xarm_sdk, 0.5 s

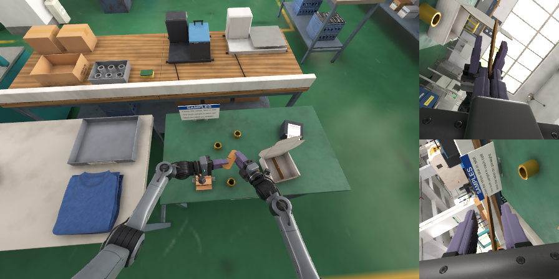R 506 -139 999, 83 47 -30, -36 4 -93, 36. L 470 -76 1015, 21 -97 -9, 39 0 92, 6. Base. Head 0 63. Camera 223 0 1745, 45 0 -89, 0 -100 0
right.set_servo_cartesian([506.5, -138.7, 998.5, -107.9, 11.8, -64.5])
right.set_gripper_position(326)
left.set_servo_cartesian([469.9, -75.6, 1015.5, 95.3, 22.1, 14.2])
left.set_gripper_position(57)
base.move(0.0, 0.0, 0.0)
head.move(0.0, 63.0)

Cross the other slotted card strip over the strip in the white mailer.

right.set_servo_cartesian([506.0, -138.4, 997.9, -108.1, 11.8, -64.6])
right.set_gripper_position(0)
left.set_servo_cartesian([469.6, -75.7, 1015.3, 95.3, 22.2, 14.1])
left.set_gripper_position(274)
head.move(-0.1, 63.0)
